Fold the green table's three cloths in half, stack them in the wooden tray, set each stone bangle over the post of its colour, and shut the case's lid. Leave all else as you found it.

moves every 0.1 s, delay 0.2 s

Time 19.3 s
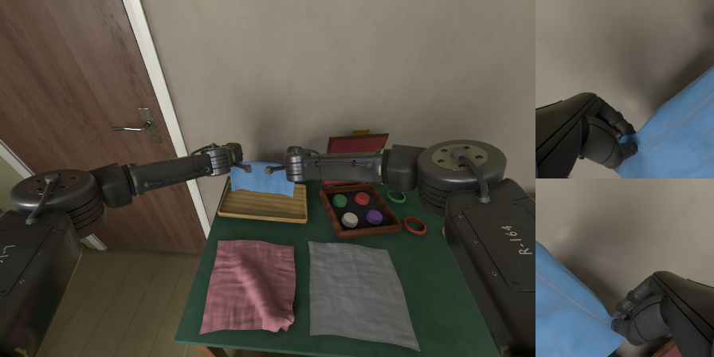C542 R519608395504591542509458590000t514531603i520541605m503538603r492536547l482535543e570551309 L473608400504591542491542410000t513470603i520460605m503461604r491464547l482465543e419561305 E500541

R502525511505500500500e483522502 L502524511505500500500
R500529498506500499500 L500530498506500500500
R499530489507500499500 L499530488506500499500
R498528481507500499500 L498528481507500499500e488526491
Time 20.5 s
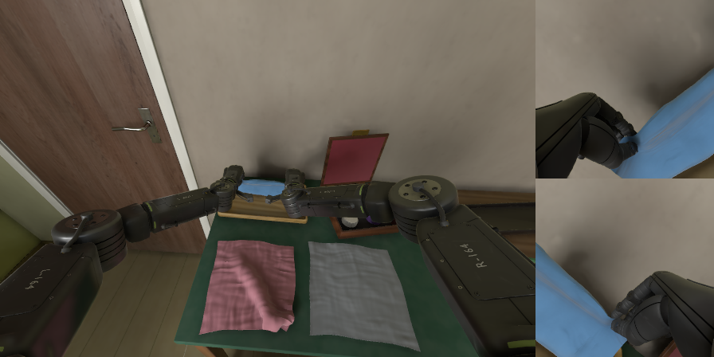C542 R519629392506581558508442581000t514531603i520541605m503538603r492536547l482535543e567568308 L473629397505582558492558419000t513470603i520460605m503461604r491464547l482465543e420582300 E500541

R497521471508500499500 L497521471508500499500
R497521471507500499500e503528491 L497520472508500499500e492518485
R497520473507500499500e505531488 L498519473507500499500
R499516478506500500500e504529489 L498515478506500500500
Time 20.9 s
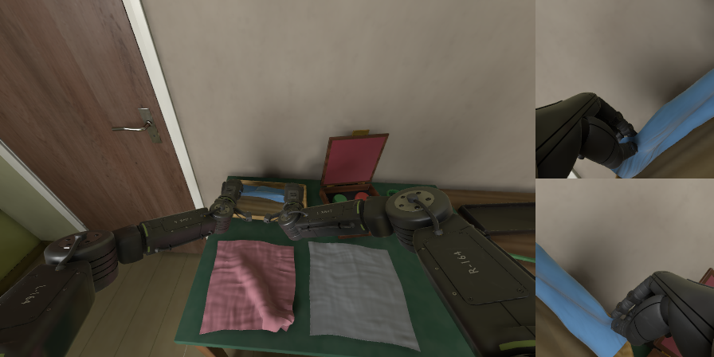C542 R518636384506576565507435576000t514531603i520541605m503538603r492536547l482535543e567574307 L472636388506576565493565424000t513470603i520460605m503461604r491464547l482465543e416589294 E500541

R500512484e503522491 L499511484504500500500
R500507490503500500500e502513494 L500507490
L500503495
hold
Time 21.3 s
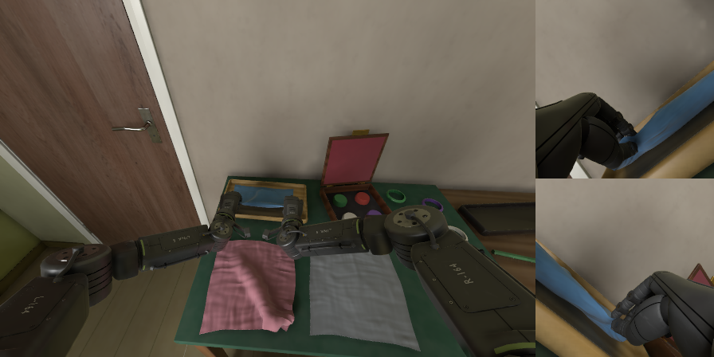C542 R517641377507571570507430571000t514531603i520541605m503538603r492536547l482535543e569582304 L471641381506571570493570429000t513470603i520460605m503461604r491464547l482465543e414594290 E500541

hold
hold
R500499499t500513495i498493497m501497498 Lt502487496i498506498m501505498l500500501
R500498499t499503498i500503500m502506500r500500503l501499503e502504497 L500498499t501497499i500496501m502495500r500500502
Rt499491501i501516501m501517502r500498507l501498506 Lt500508501i500485501m501483501r500502504l501501504
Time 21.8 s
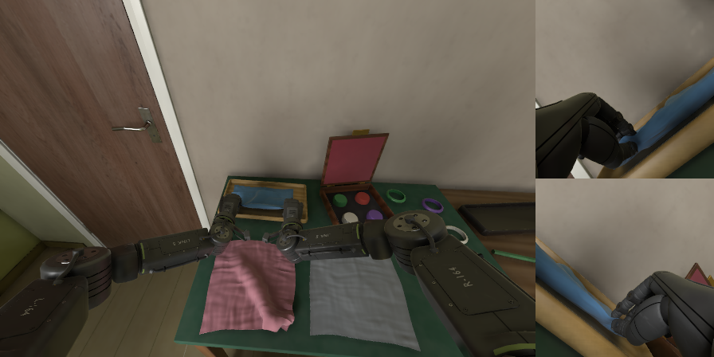C542 R517642376507570571507429570000t514531603i520541605m503538603r492536547l482535543e569584303 L471642380507571570493570429000t513470603i520460605m503461604r491464547l482465543e414594290 E500541

Rt499487501i501518501m501520502l500499505 Lt500512501i500481501m501479501r500502507l501502506
Rt499486502i500517500m501518502r500499503 Lt499513501i500482499m501482501
Rm501509500r500500502l500500501 Li500490499m500492501
R500496498498500500500t500497500r500500502l500500501 L500496498499500500500t500503500m500498500r500500502
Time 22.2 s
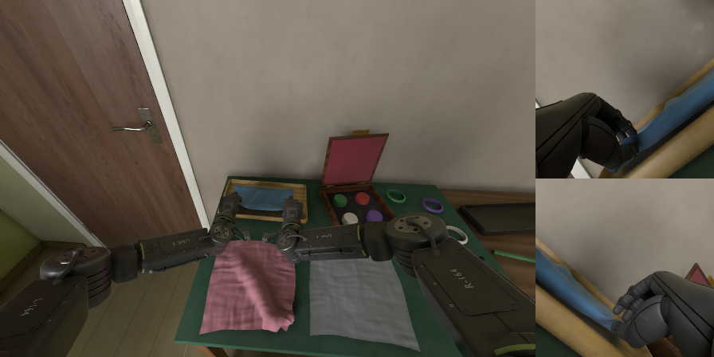C542 R517642376507571571507429570014t513526604i521552606m504552605r492534553l482533547e570585302 L471642380506571570493570429013t513475604i520450606m505447605r492465551l482466546e414594290 E500541

R500492497497500500500e507498499 L500492497498500500500l500500501
R500485495494500501500l500500501 L500485495495500500500
R501479493491500501500 L499478493491500501500
R503474492487500501500 L497473492487500502500
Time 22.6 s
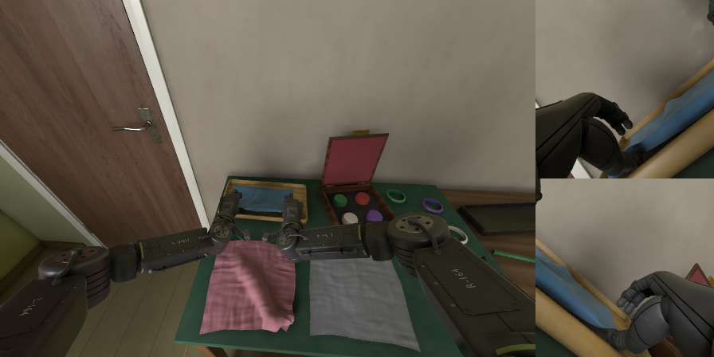C542 R517641375507572569507430571030t513518604i520561605m505560605r492534555l482533549e571584302 L471641380507572569493570429030t513482604i520440605m505439605r492466555l482467549e413594290 E500541

R505472491484500502500 L494472492484500502500
R508472491481500502500e522469502 L490472493481500502500
R511473491478500502500e520464503 L488473494478500502500
R513474491476500502500e520460502 L486474494476501502500
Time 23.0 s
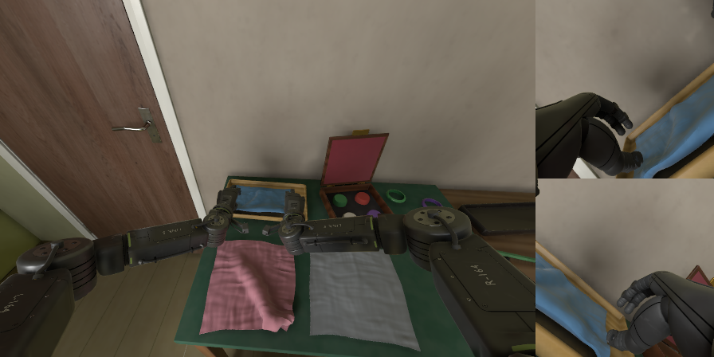C542 R518634373506580560508440579030t513518604i520561605m505561605r492534555l482533549e577579303 L470634378505580560493561421030t513482604i520440605m505440605r492466555l482467550e408587291 E500541

R514475492476500503500e519463500 L486475494475501502500
R514475492476500503500 L485476494476500502500
R513477492477500503500 L487477494477500502500
R511481493481500502500 L489481495481500502500
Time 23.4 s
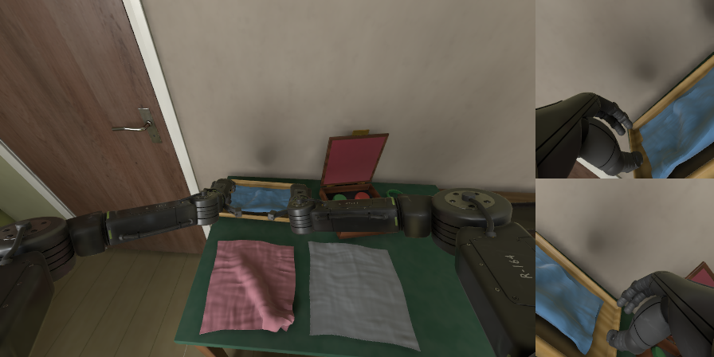C542 R522627370504592539509461592030t513518604i520561605m505561605r492534555l482533549e583568303 L465627375503592539491539408030t513482604i520440605m505440605r492466555l482467550e403575293 E500541

R508486495486499502500 L492486496486500501500e500476505
R504491496 L496491497491500501500e502485504
R502495498496500500500
hold
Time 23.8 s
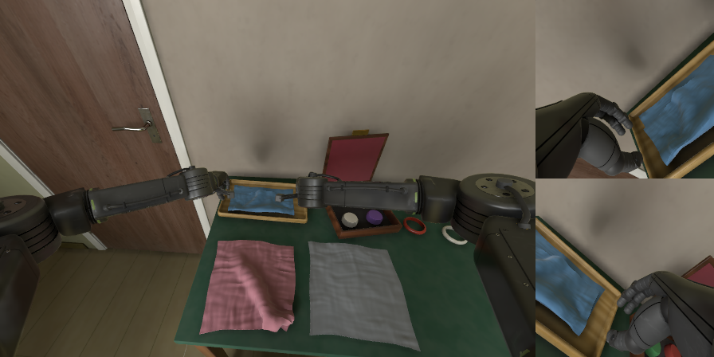C542 R525621367502598517510483598030t513518604i520561605m505561605r492534555l482533549e587560302 L462621373502598518491518402030t513482604i520440605m505440605r492466555l482467550e401565295 E500541

hold
R500499499500500500500
hold
L500499499 B503496497
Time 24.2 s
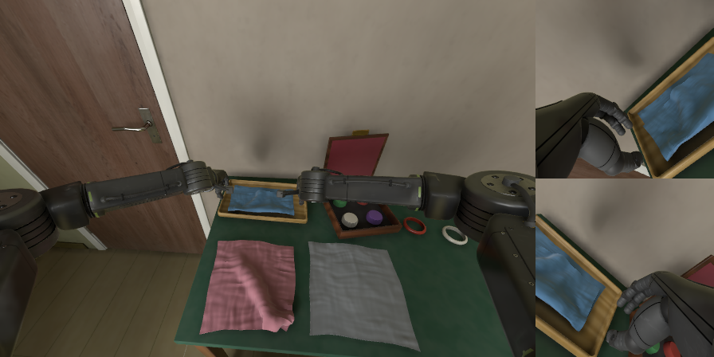C542 R526620367502599514510486599030t513518604i520561605m505561605r492534555l482533549e588559302 L461620373501599514491514401030t513482604i520440605m505440605r492466555l482467550e402563295 E500541

B510486488
B519474478
B525465471
B525464470
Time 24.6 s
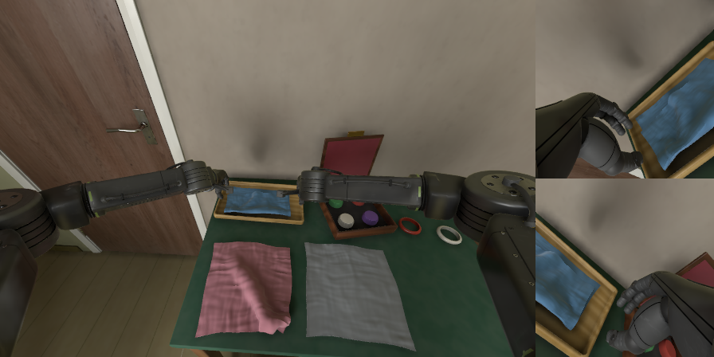C541 R527619368502599514509486599030t513518604i520561605m505561605r492534555l482533549e588559304 L462620374502599514491514401030t513482604i520440605m505440605r492466555l482467550e402563295 E500541

B520471476
B511484487
hold
R493496495
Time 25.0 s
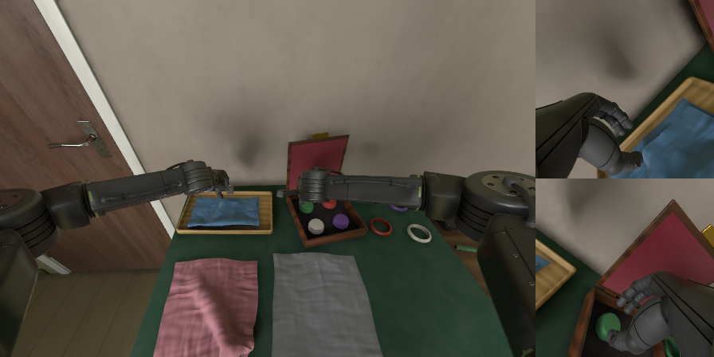C542 R525621366501599513510487599030t513518604i520561605m505561605r492534555l482533549e584559300 L460620372500599513491513401030t513482604i520440605m505440605r492466555l482467550e398563292 E500541

hold
hold
hold
hold
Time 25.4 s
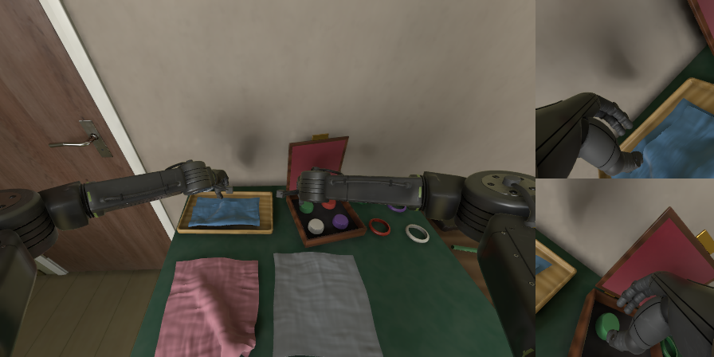C541 R526620367502599514509486599030t513518604i520561605m505561605r492534555l482533549e589559303 L461620373501599514491514401030t513482604i520440605m505440605r492466555l482467550e403563296 E500541

hold
hold
hold
hold
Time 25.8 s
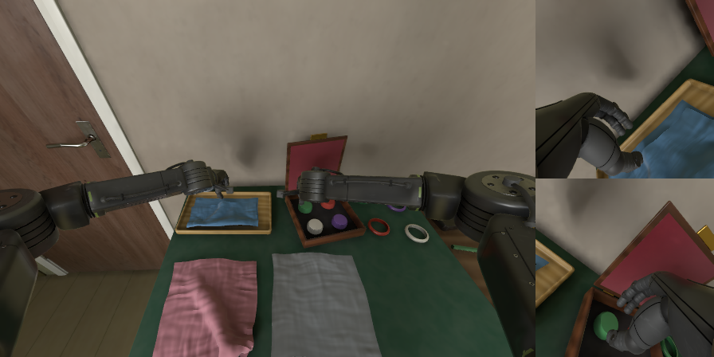C542 R526620367501599514510486599030t513518604i520561605m505561605r492534555l482533549e588559302 L461620373501599514491514401030t513482604i520440605m505440605r492466555l482467550e402563295 E500541

hold
hold
hold
L499504502498499500500
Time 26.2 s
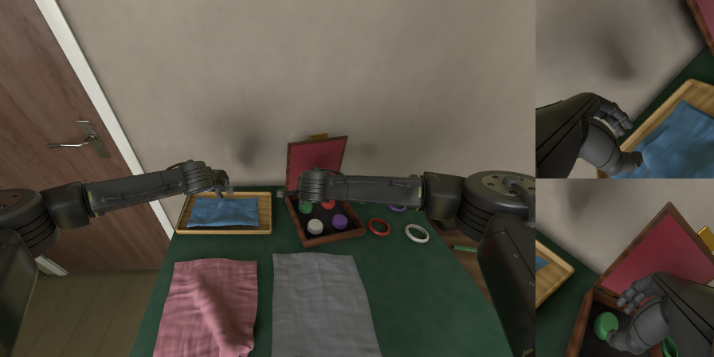C542 R526620367501599514510486599030t513518604i520561605m505561605r492534555l482533549e588559302 L461620373501599514491514401030t513482604i520440605m505440605r492466555l482467550e402563295 E500541

L497510506495498500500
L495521512490496500500
L493530517486495501500
L491536520483494501500
L491539521483494501500
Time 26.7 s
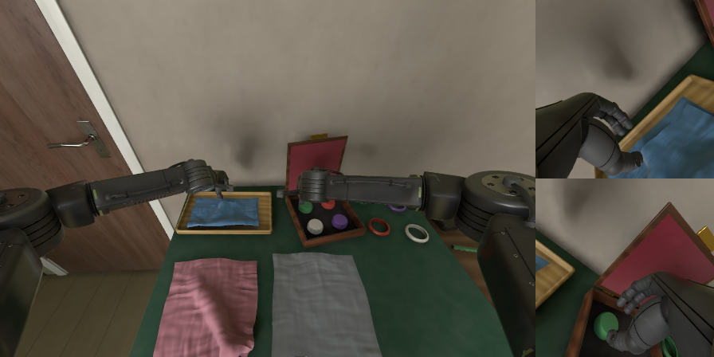C542 R526620367501599514510486599030t513518604i520561605m505561605r492534555l482533549e588559302 L460623375501600509493509401030t513482604i520440605m505440605r492466555l482467550e404564297 E500541

L492538517487495500500
L495535511491496500500
L497529505
L499523501
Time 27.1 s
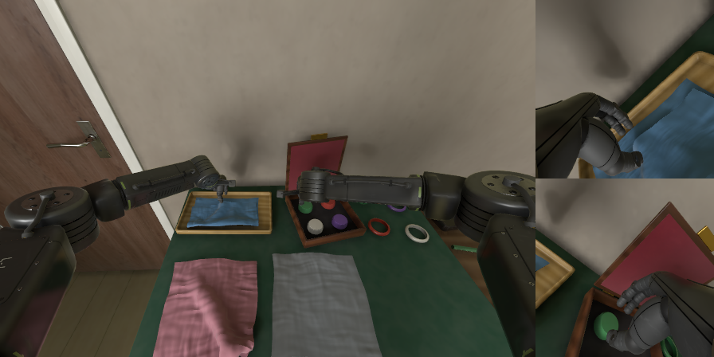C542 R526620367501599514510486599030t513518604i520561605m505561605r492534555l482533549e588559302 L457635381500600490499490400030t513482604i520440605m505440605r492466555l482467550e414568302 E500541

L500515500
L499510499
hold
hold
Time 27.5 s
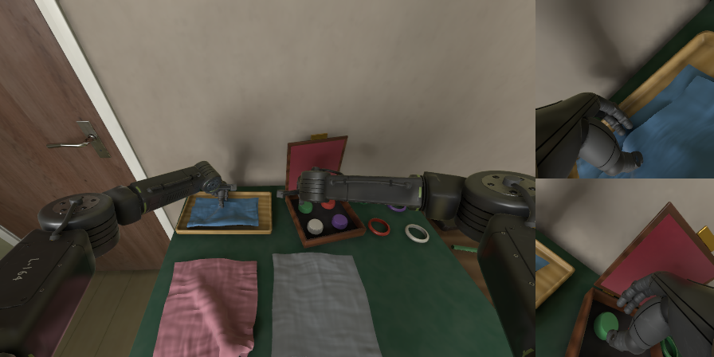C542 R526620367501599514510486599030t513518604i520561605m505561605r492534555l482533549e588559302 L456644382500599486501486401030t513482604i520440605m505440605r492466555l482467550e420573303 E500541

hold
hold
L500499499496500500500t500497500i500503500m500503500
L500499498493500500500t500495500i500505500m500505500
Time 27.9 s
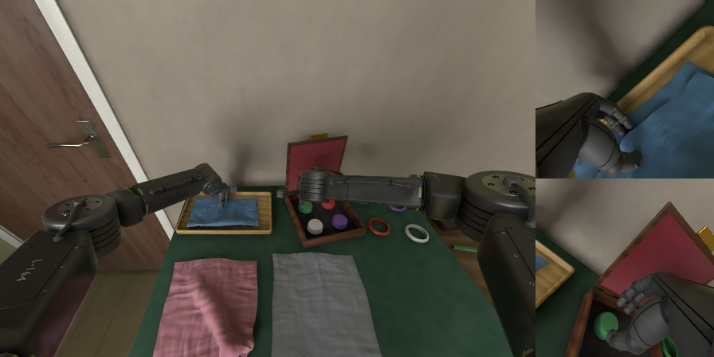C542 R526620367501599514510486599030t513518604i520561605m505561605r492534555l482533549e588559302 L456645382500599487501487401030t513482604i520440605m505440605r492466555l482467550e420574303 E500541

L500499498491500500500
L500499497492500500500t500496500i500505500m500505500
L500499497t500496500i500505500m500505500
L499499496497500500500i500505500m500505500e505497502
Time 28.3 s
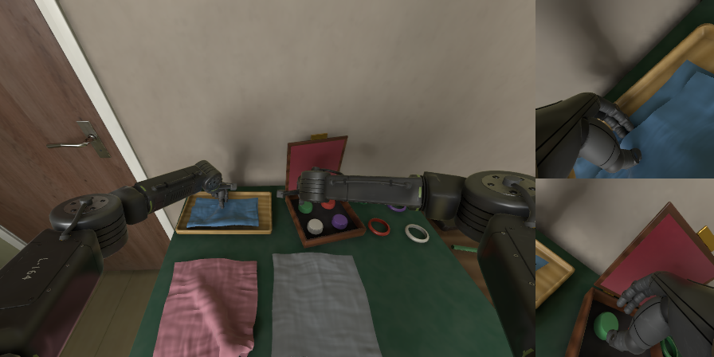C542 R526620367501599514510486599030t513518604i520561605m505561605r492534555l482533549e588559302 L456645382500598480501480402021t513478604i520444605m505444605r492466555l482467550e422574304 E500541

L500499495t500496500i500505500m500505500
L500499495t500496500i500505500m500505500
Lt500496500i500506500m500505500
L500498497t500496500i500506500m500505500
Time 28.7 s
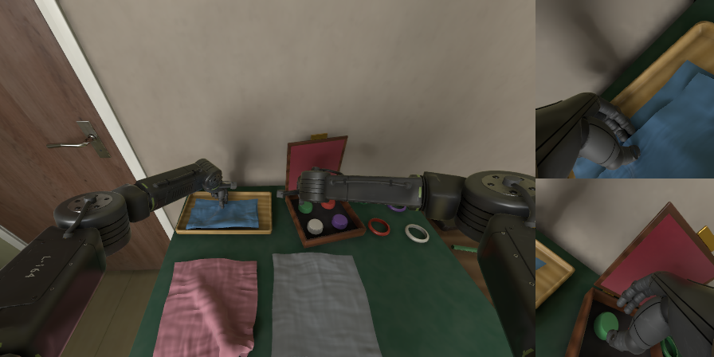C542 R526620367501599514510486599030t513518604i520561605m505561605r492534555l482533549e588559302 L456645381501597476501476403011t513474604i520450605m505450605r492466555l482467550e424573304 E500541

Lt500496500i500506500m500505500
Lt500496500i500506499m500505500
L500498498t500496500i500506498m500505500
Lt500495500i499505498m500505499
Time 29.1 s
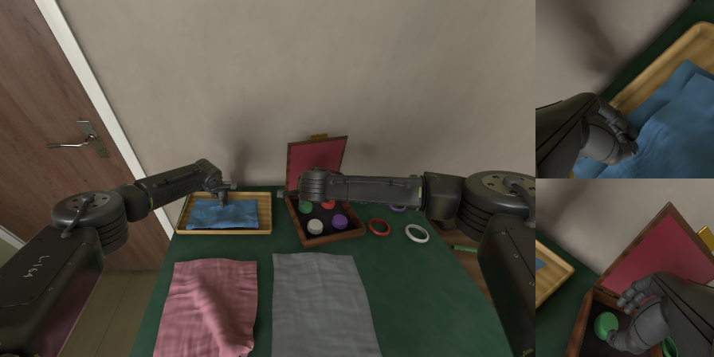C542 R526620367501599514510486599030t513518604i520561605m505561605r492534555l482533549e588559302 L456645381500597476501476403001t513469604i521456606m505456606r492466555l482467550e423573304 E500541

Lm500505500
Lt500493499m500504499
Lt500492499
Lt500493499
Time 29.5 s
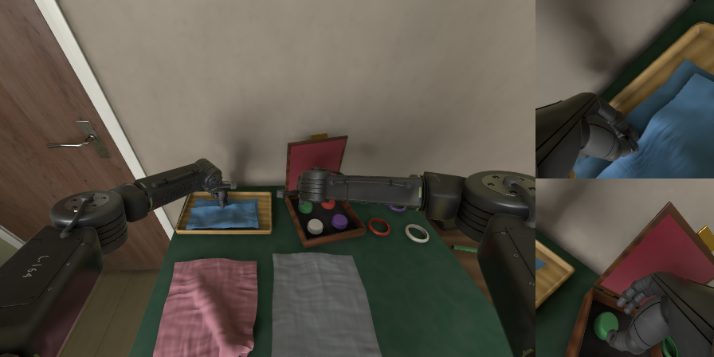C542 R526620367501599514510486599030t513518604i520561605m505561605r492534555l482533549e588559302 L456645381501597476501476403000t513468605i520460605m505460606r492466555l482467550e423572304 E500541

Li499499500m500503498
Lt501489496i498502499m499506497r500500499l500500499
Lt501484493i498506498m498508495r500500497l501500498
Lt501482492i498507497m498509495
Lt501484493l501500498
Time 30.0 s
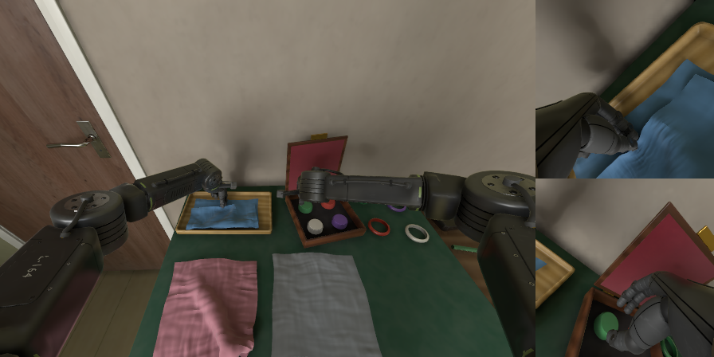C542 R526620367501599514510486599030t513518604i520561605m505561605r492534555l482533549e588559302 L456645381501597476501476403000t513465606i520458605m506461606r492466555l482467550e423572304 E500541

Lr500500498l501500498
Lr500500498
L500498499t500488495i498505498m499504497l500500499
L499497499501500500500t499503499i501493501m501492500r500500501l500500501
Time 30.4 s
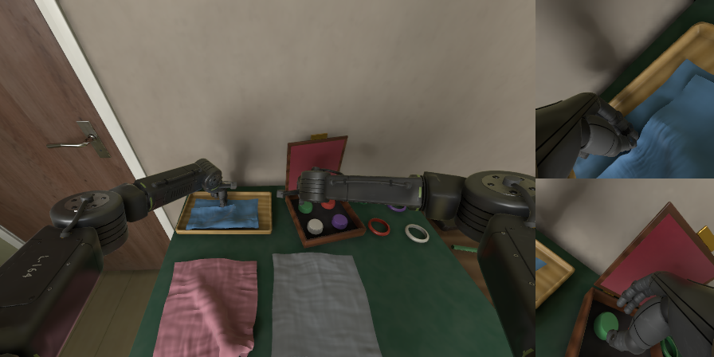C542 R526620367501599514510486599030t513518604i520561605m505561605r492534555l482533549e588559302 L456645381501597476501476403000t514463605i520458605m506462605r492466551l483467547e423572304 E500541

L499496499502500500500t499522501i501477502m502474502r500501502l500500503
L499494499503500500500t499527501i501475501m500469501r500501503
L499493499504501500500t499526500i500482500m499476500
L498492499504500500500i498488498m498486498r500500502l500500501
L497493498505500500500l500500501
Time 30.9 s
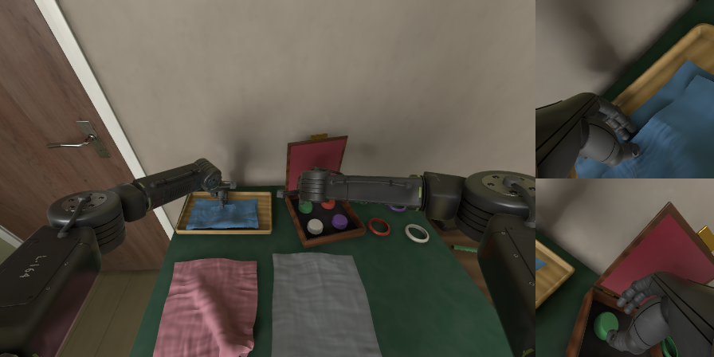C542 R526620367501599514510486599030t513518604i520561605m505561605r492534555l482533549e588559302 L456644381500597477501477403024t513478606i521441607m508442607r492467553l483467549e422572304 E500541

L495495497505500500500i499495499m499497500
L494497495506500500500
L492498494506500500500
L492498493507500500500
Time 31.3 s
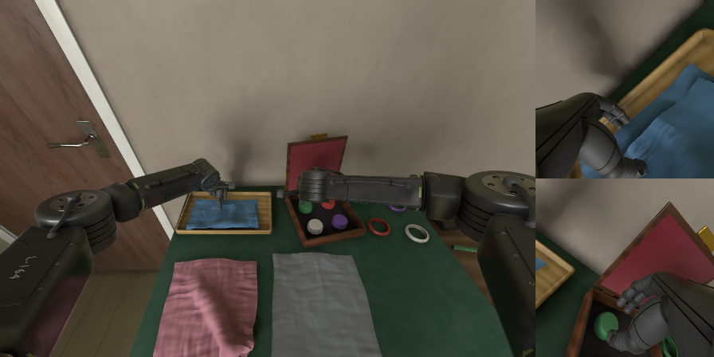C542 R526620367501599514510486599030t513518604i520561605m505561605r492534555l482533549e588559302 L455642381500598482501482402051t513492604i520429605m505428605r492467555l482467550e419571303 E500541

L492498493507500500500
L492498493507500500500
L492498493507500500500
L492499493506500500500
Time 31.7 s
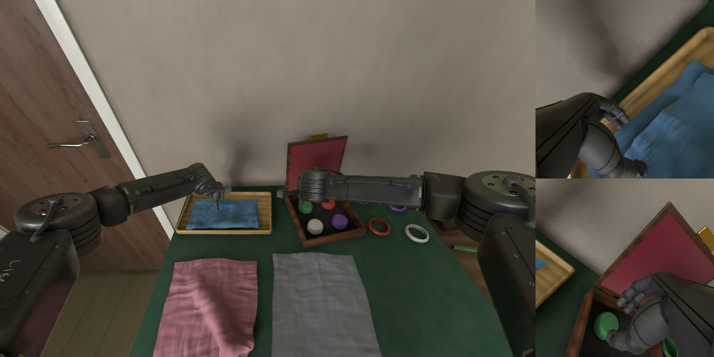C542 R526620367501599514510486599030t513518604i520561605m505561605r492534555l482533549e588559302 L453642379500599490501490401052t513493604i520429605m505428605r492467555l482467550e413570301 E500541

L493499492506500500500
L493499492506500500500
L492498493507500500500
L493498494506500500500
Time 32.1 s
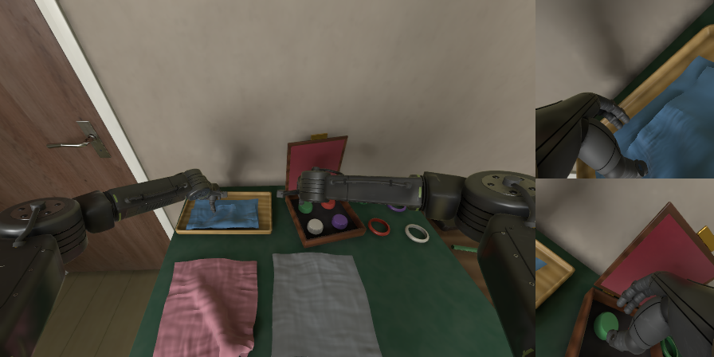C542 R526620367501599514510486599030t513518604i520561605m505561605r492534555l482533549e588559302 L450641378500600497501497400052t513493604i520429605m505428605r492467555l482467550e408571298 E500541

L494499495505500500500
L497499496
L498499497502500500500
hold
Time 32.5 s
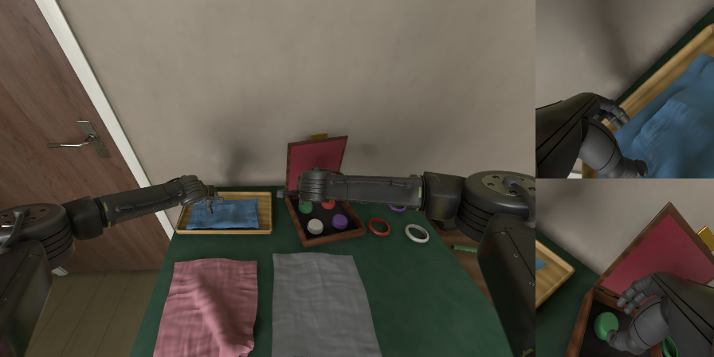C542 R526620367501599514510486599030t513518604i520561605m505561605r492534555l482533549e588559302 L448641376500600504501504400052t513493604i520429605m505428605r492467555l482467550e404571295 E500541

hold
hold
L500503497
L500506496
L500510495e502503500
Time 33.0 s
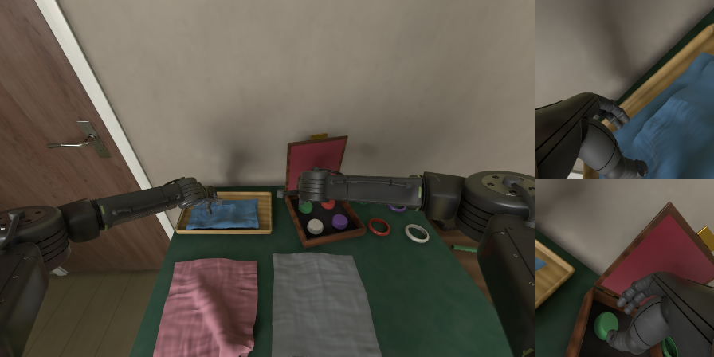C542 R526620367501599514510486599030t513518604i520561605m505561605r492534555l482533549e588559302 L447641376500600505501505400052t513493604i520429605m505428605r492467555l482467550e403571294 E500541

L501511495e503503501
L501510497
L500507498
hold
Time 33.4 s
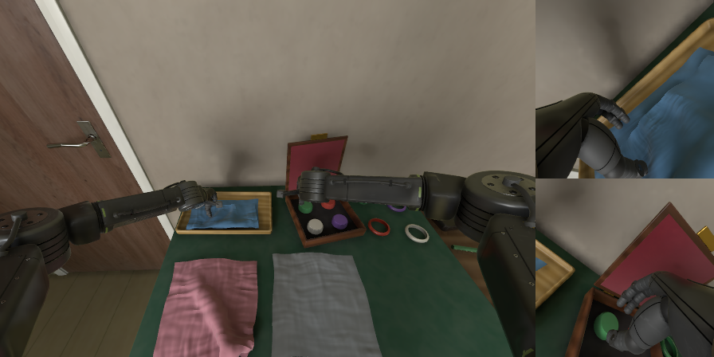C542 R526620367501599514510486599030t513518604i520561605m505561605r492534555l482533549e588559302 L447644375500600505501505400052t513493604i520429605m505428605r492467555l482467550e403572294 E500541

hold
hold
L500500498t500496500i500503500m500503500
L500500497t500491500i500509500m500508500
L500500496t500487500i500512500m500512500
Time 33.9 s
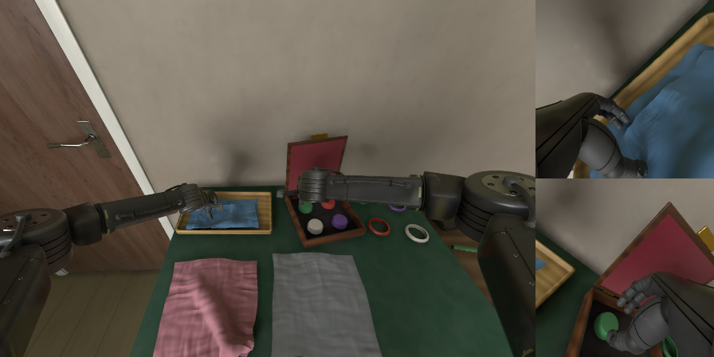C542 R526620367501599514510486599030t513518604i520561605m505561605r492534555l482533549e588559302 L447646375500600505501505400052t513493604i520429605m505428605r492467555l482467550e404573294 E500541

L500500496t500488500i500512500m500512500
L500500496t500492499i500503500m500504499
L501499495t502477493i499511497m500511496r500499498l500500498
L501499495t504464484i498518494m499517492r500500497
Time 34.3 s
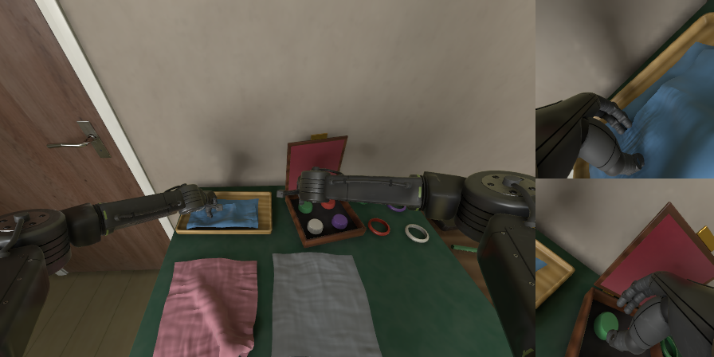C542 R526620367501599514510486599030t513518604i520561605m505561605r492534555l482533549e588559302 L447646374500600505501505400031t513483604i520440605m505439606r492467555l482467550e403573294 E500541

L501499495t504465482i498520493m499519492l501500498
L500499495t502480490i499513496m500512496r500500498l501500498
L500499495t498522509i501492503m501489506r500499503l500500502
L500499496m501486507
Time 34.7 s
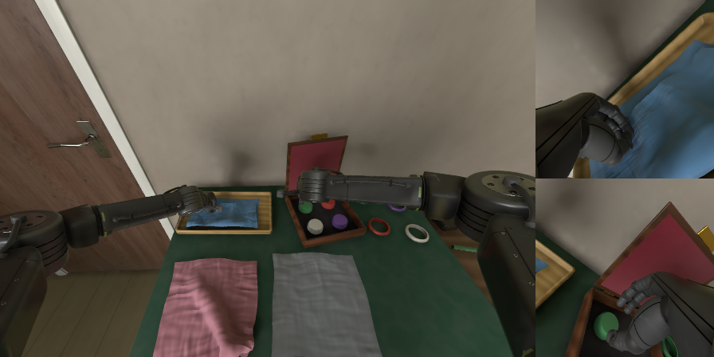C542 R526620367501599514510486599030t513518604i520561605m505561605r492534555l482533549e588559302 L447646373500600505501505400000t515456596i519451602m504455599r492467553l482467548e402573293 E500541

L500499497
Lr500500501
hold
Lt500502500
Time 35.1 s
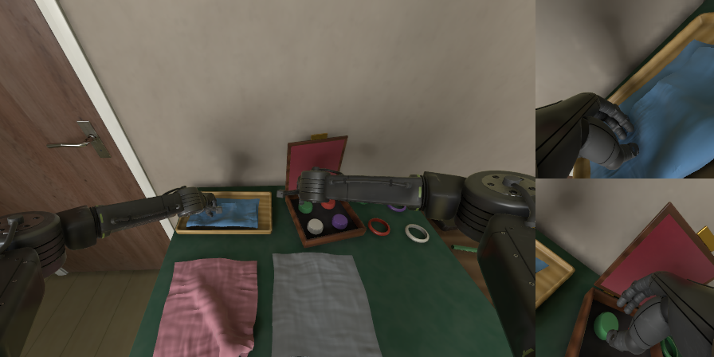C542 R526620367501599514510486599030t513518604i520561605m505561605r492534555l482533549e588559302 L447646372500600505501505400017t513474604i520445605m505445605r492466555l482467550e402573293 E500541

Lt500502500
hold
hold
L501499498
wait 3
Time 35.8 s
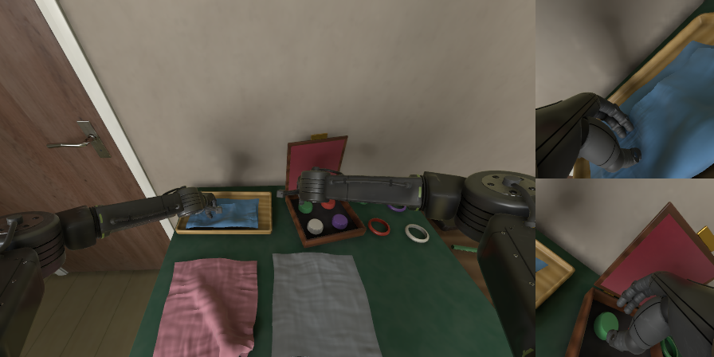C542 R526620367501599514510486599030t513518604i520561605m505561605r492534555l482533549e588559302 L447646371500600505501505400021t513478605i520444605m505444605r492466555l482467550e402573293 E500541

L500499498503500500500
L500499498506500500500
L500499499509500500500
L500499500510500500500t499500500
L500499504508500500500
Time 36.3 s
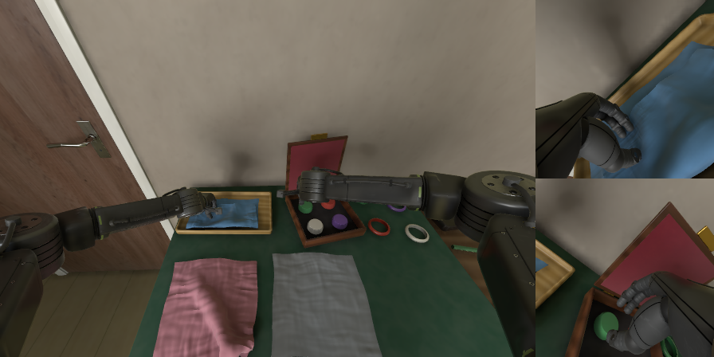C542 R526620367501599514510486599030t513518604i520561605m505561605r492534555l482533549e588559302 L447645371500600508501508400022t513478605i520444605m505444605r492466555l482467550e401573292 E500541

L500500508t500499500
L500500510
L500500510
hold
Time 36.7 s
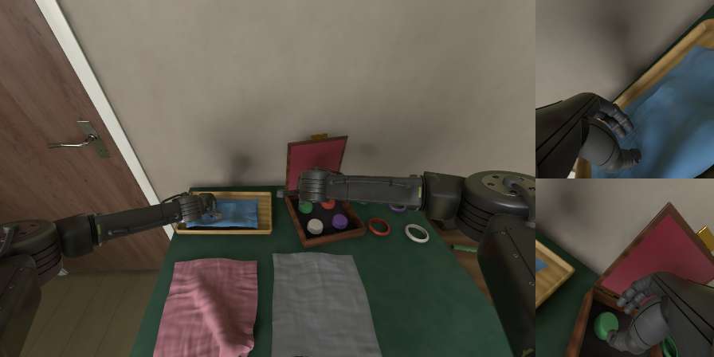C542 R526620367501599514510486599030t513518604i520561605m505561605r492534555l482533549e588559303 L447645373500599516501516401022t512478605i520444605m505444605r492466555l482467550e400576291 E500541

hold
hold
hold
L500500501
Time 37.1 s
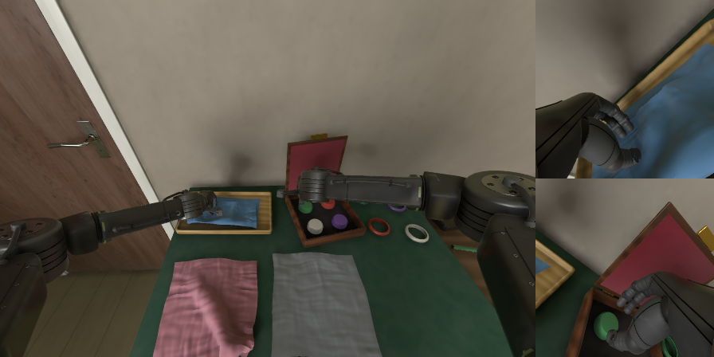C542 R526620367501599514510486599030t513518604i520561605m505561605r492534555l482533549e588559302 L447645375500599517501517401021t512478605i520444605m505444605r492466555l482467550e402576292 E500541

L500500503
L500499505
L500499507t501500500
L500499509
L500500509
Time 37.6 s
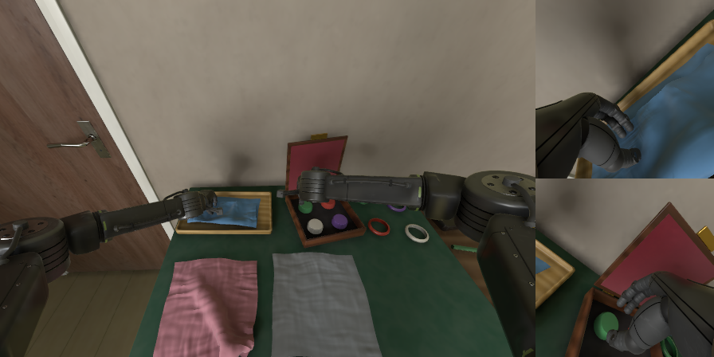C542 R526620367501599514510486599030t513518604i520561605m505561605r492534555l482533549e588559302 L447645376500599517501517401021t512478605i520444605m505444605r492466555l482467550e402576292 E500541

L500500508
L500500507
hold
hold
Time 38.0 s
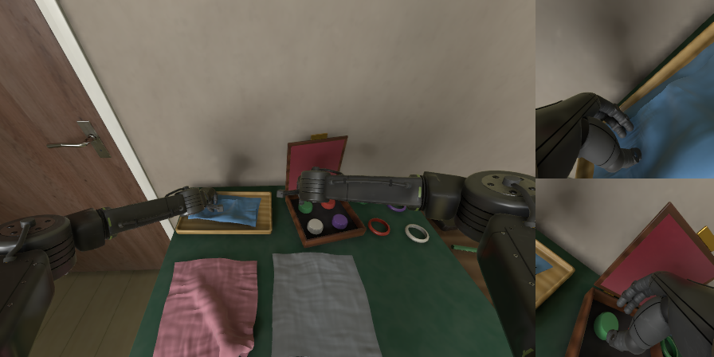C542 R526620367501599514510486599030t513518604i520561605m505561605r492534555l482533549e588559302 L447645379500599517501517401022t513478605i520444605m505444605r492466555l482467550e404576294 E500541

hold
hold
L500500497t499500500
L500500494
L501500489
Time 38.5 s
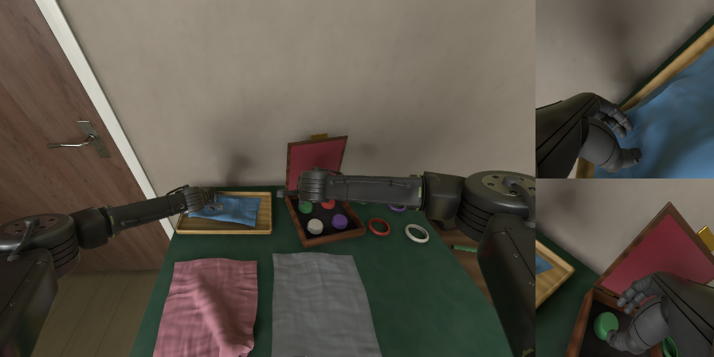C542 R526620367501599514510486599030t513518604i520561605m505561605r492534555l482533549e588559302 L447645381500599517501517401021t513478605i520444605m505444605r492466555l482467550e405576294 E500541

L501500484e492498495
L501500480
L501499479t500502500
L501500480
